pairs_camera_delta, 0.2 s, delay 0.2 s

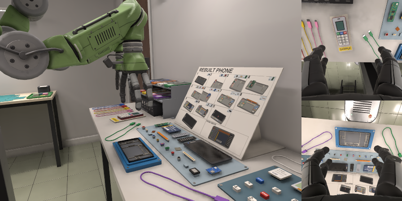R -48 3 619, 4 98 19, -46 -15 88, 112, tips 18 -64 147, 18 64 147, -18 64 147, -18 -64 147. L -138 -60 1004, 5 98 20, 36 17 -92, 126, tips 18 74 147, 18 -74 147, -18 -74 147, -18 74 147. Base. Camera 303, -5 -98 -19

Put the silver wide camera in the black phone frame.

R: position x=+1 y=+9 z=+28 rotation rx=-0.9 ry=-9.5 rz=-0.8 grip=-24 thumb thumb_x=+0 thumb_y=+10 thumb_z=+0 index index_x=+0 index_y=-17 index_z=+0 middle middle_x=+0 middle_y=-17 middle_z=+0 ring ring_x=+0 ring_y=+17 ring_z=+0 | L: position x=+0 y=+0 z=+0 | base forward=+0 left=+0 turn_left=+0.0
